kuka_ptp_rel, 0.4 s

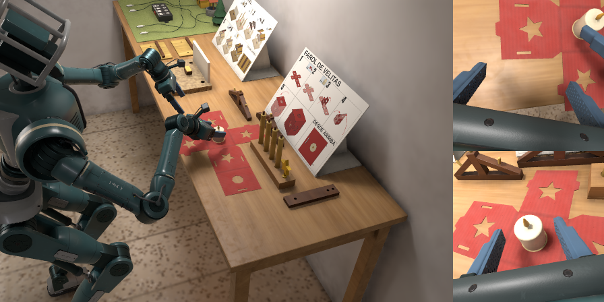R joints 49 26 -52 103 -158 65 41, 602 -57 56, 79 30 -53, 33 -94 -4, 68. L joints 61 26 -46 107 -130 101 36, 526 98 97, 46 -18 -87, -35 -94 1, 110. Torso joints 267. Base. Camera 96 -1240 1025, 33 70 -64, 91 -40 3

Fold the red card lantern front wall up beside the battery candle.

R: PTP_REL {A1 -7.13, A2 5.09, A3 7.52, A4 12.74, A5 -1.04, A6 5.56, A7 12.50}
R: GRIP(70.4)
L: PTP_REL {A1 0.27, A2 -0.69, A3 -0.26, A4 -0.67, A5 0.04, A6 0.55, A7 0.62}
